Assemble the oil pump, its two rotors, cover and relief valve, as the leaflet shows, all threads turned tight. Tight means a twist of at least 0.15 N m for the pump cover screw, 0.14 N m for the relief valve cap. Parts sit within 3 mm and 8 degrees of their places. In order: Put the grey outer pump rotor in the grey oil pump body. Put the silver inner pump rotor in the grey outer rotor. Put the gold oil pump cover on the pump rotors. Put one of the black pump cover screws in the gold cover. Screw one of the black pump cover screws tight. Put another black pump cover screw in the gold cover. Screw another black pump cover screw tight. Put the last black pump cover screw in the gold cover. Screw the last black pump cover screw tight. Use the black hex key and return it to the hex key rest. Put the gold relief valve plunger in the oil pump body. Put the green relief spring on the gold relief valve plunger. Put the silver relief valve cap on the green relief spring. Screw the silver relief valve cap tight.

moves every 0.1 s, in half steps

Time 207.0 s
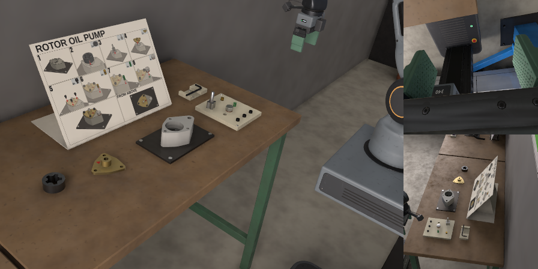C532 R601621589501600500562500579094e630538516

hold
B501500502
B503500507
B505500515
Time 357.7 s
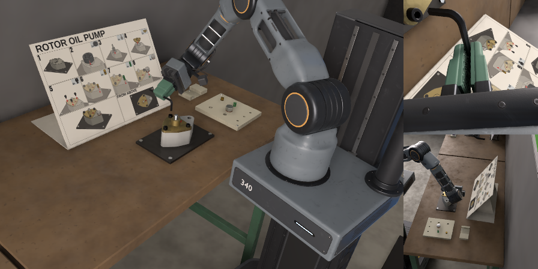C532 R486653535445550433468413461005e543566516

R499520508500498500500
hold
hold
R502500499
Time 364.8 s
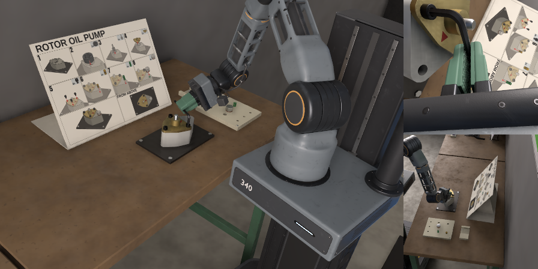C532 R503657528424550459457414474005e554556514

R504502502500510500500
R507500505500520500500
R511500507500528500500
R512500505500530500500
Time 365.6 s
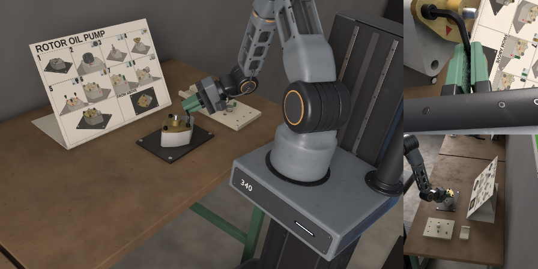C532 R506658529415550483451414487005e557552511

hold
hold
R499500498498494501500
R496500498498486501500
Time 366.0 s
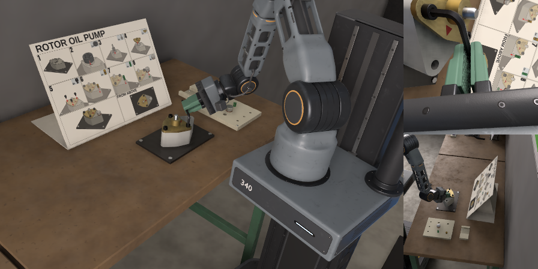C532 R506658529415550482451414487005e557552512

R495498497499484498500
R495496497500486497500
R496492498500490500500
R499486498
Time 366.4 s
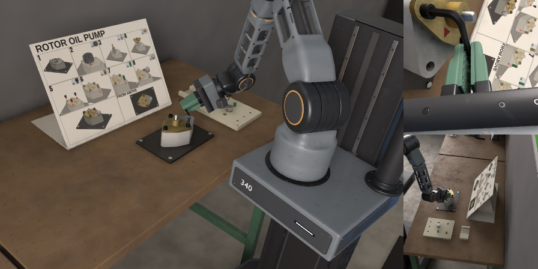C532 R505657529418551474452414483005e557553512

R501476504506498501500
R503470513513496500500
R504474533526490500500
R505482550536484499500
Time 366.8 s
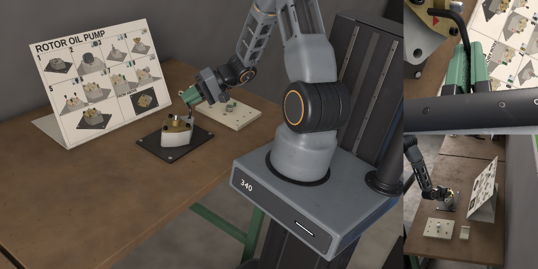C532 R506652532419553475454416472005e558549509

R506492565547478498500
R508500573557474497500
R511508576561470496500
R511512576562470493500
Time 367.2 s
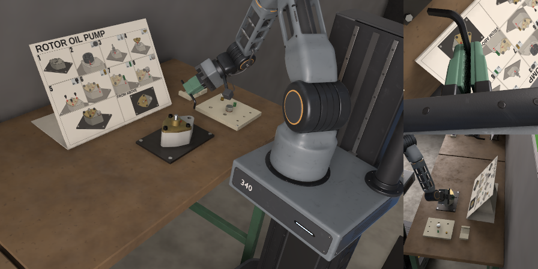C532 R507651545423561482460431440005e560550510

R508516576560468492500
R510518575559466490500
R510522575558464489500
R510522575559462487500
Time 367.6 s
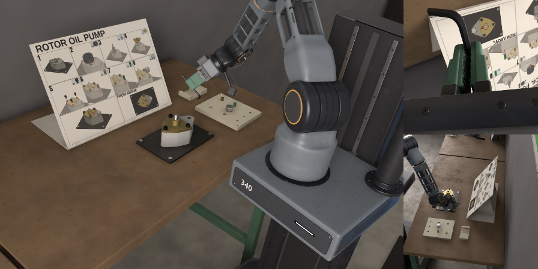C532 R509655563431572494480473406005e559554514

R508526573557462484500
R510528572556460483500
R509530570553460482500
R510532569552458481500
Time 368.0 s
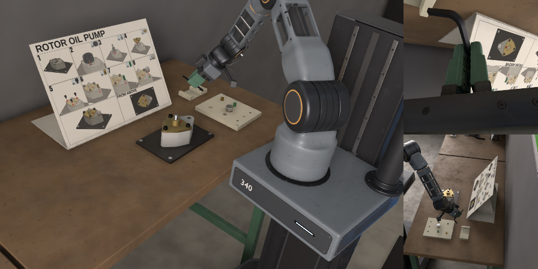C532 R511661579440580506509513401005e558561519

R509538568552458478500
R510542562551458477500
R508544551548456476500
R506546539544458474500
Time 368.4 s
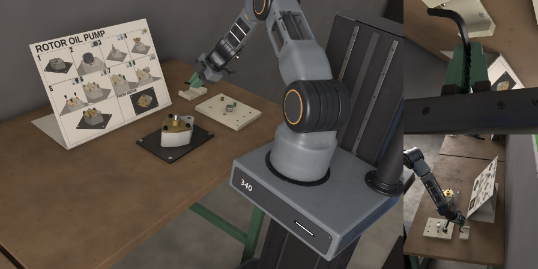C532 R513670592450585518543542420005e556569524

R502544522538464477500
R501538507530470480500
R501526502520478486500
R501514502511488491500
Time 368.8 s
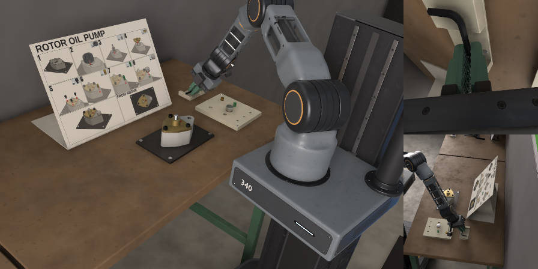C532 R514678595457586526566550444005e554574525

R500506500506494495500
hold
hold
hold
R500500500500500500510
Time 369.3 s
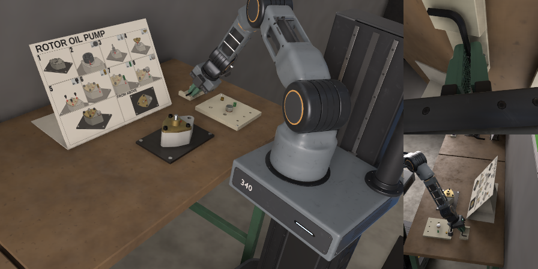C532 R514679595458587528569550447005e553574525

R500500500500500500509
hold
hold
hold
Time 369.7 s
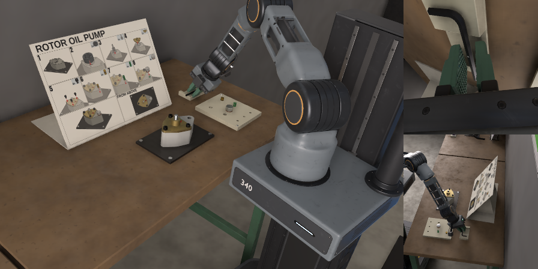C532 R514679595458587528569550447014e553574525

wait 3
R503496497
R505490496
R503484497
R503480497500498500510
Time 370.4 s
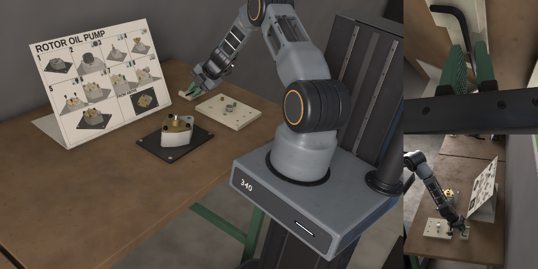C532 R515677595458587528569550447014e554573524

R510474497499492493500
R525470492500482482500
R547466485500468472500
R565466478498458463500
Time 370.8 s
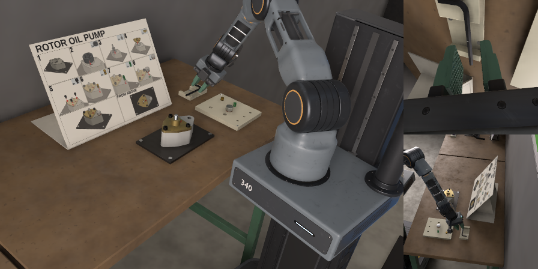C532 R520671593465591523580542457024e556567522

R578472475495452460500
R576478473493448459500
R567488478490448462500
R557498481488450466500
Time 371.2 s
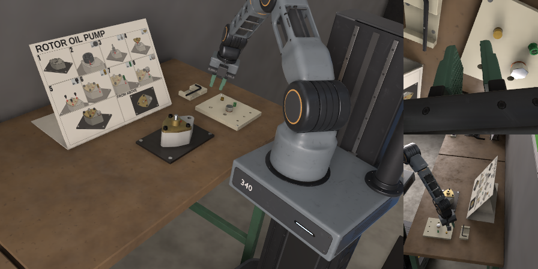C532 R535666588486599509598515490024e559562520

R538506487487458472500
R519508492489468480500
R506508495494482489500
hold
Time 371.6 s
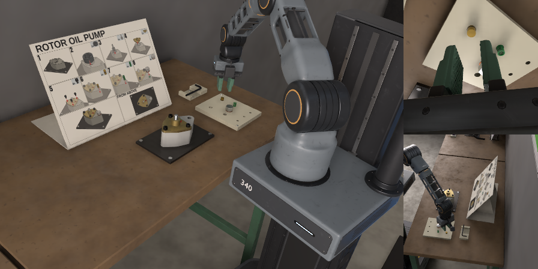C532 R541667586499600500599500513024e558564521

hold
hold
R500506503500492500500
R500512503500484500500
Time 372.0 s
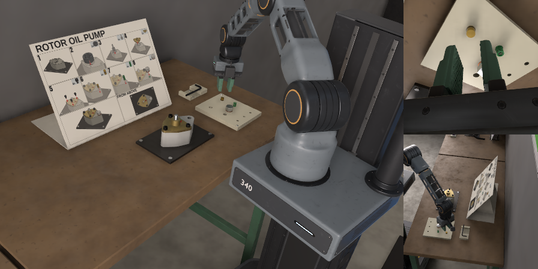C532 R541667586500600500599500516024e558565522

R499522506500476500500
R499530506500470500500
R499532506500468500500
R500530503500468500500
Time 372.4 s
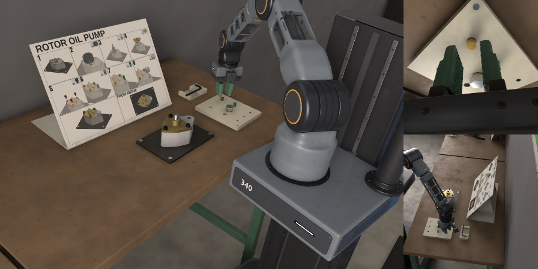C532 R541673587500600500594500535024e558569524

R500522503500474500500
R500518500500480500500
R500512500500488500500
R500508500
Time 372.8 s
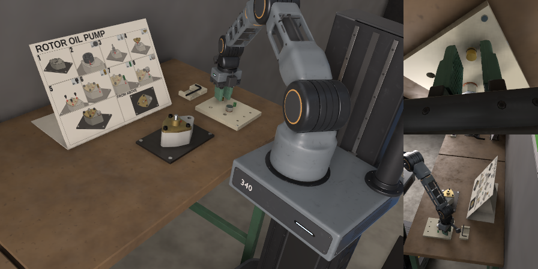C532 R540677587500600500587500549024e557572525

hold
hold
R500500500500500500476
hold
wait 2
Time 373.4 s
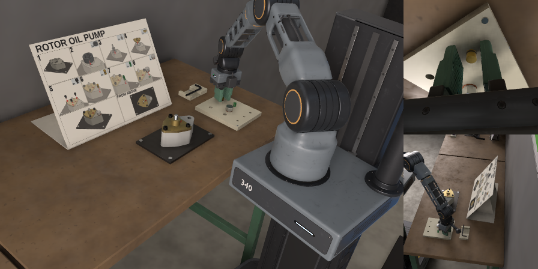C532 R541678587500600500587500550022e557572525

hold
hold
hold
hold
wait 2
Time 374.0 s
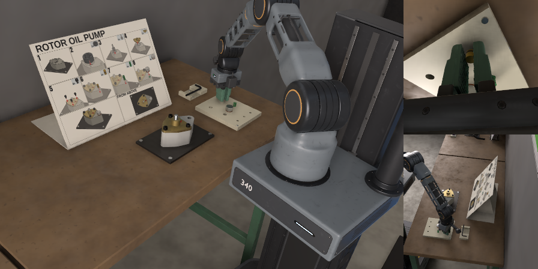C532 R540678587500600500587500549011e557572525

R500486500
R499472498
R498456494
R494446487
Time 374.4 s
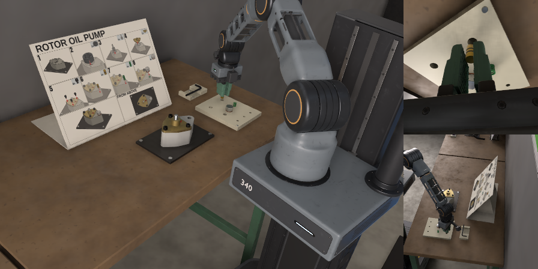C532 R540672587500600500587500549011e558569524

R482442466500498500500
R469448440500494500500
R456458422500488500500
R453468414499484498500
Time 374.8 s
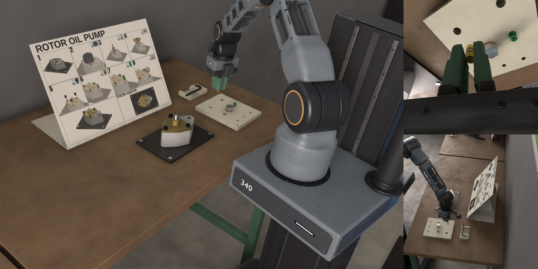C532 R533661574500600501584500555011e556556515

R452478410499482498500
R451484406498482501500
R449490407498482501500
R451494409500480500500
